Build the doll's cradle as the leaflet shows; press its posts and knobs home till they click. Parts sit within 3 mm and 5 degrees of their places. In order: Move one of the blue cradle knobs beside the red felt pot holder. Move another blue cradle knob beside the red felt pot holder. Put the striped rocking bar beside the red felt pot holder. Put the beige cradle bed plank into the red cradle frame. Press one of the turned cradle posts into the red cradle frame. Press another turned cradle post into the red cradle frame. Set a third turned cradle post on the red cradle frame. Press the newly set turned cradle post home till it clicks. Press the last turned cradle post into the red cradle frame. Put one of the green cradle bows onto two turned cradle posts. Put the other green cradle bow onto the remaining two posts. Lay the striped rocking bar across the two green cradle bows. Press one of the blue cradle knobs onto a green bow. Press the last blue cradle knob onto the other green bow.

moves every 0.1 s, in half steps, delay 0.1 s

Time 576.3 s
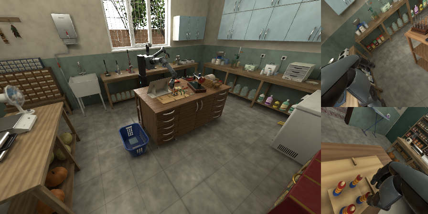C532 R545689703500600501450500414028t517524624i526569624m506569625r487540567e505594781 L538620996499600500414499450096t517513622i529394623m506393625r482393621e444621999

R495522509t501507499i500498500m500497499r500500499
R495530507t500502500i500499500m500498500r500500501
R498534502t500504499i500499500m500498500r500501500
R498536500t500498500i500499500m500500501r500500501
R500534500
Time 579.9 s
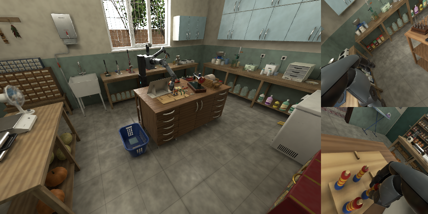C532 R544701704499600500450500414005t517536622i525559624m506556624r487542556e506601780 L538620996499600500414499450096t517513622i529394623m506393625r482393621e444621999

R513418522500496498500
R529426549500488500500
R544448571500482502500
R556470585500480502500
R559486591500478500500
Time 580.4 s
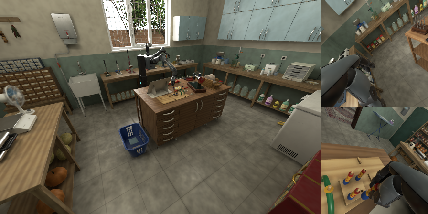C532 R550683714500600499457499410005t517536622i525559624m506556624r487542556e503584783 L538620996499600500414499450096t517513622i529394623m506393625r482393621e444621999

R559492595500478500500e493482505
R555492596498478500500
R551494598498476500500
R545494599500476500500
R540494602500478500500
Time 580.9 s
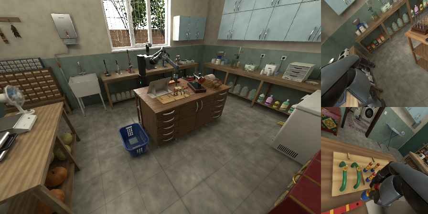C532 R566680742500600498479498402005t517536622i525559624m506556624r487542556e502578786 L538620996499600500414499450096t517513622i529394623m506393625r482393621e444621999

R536494604500478500500
R532494607500476500500
R530494607500476500500
R528494607498476500500
R526494605498478500500
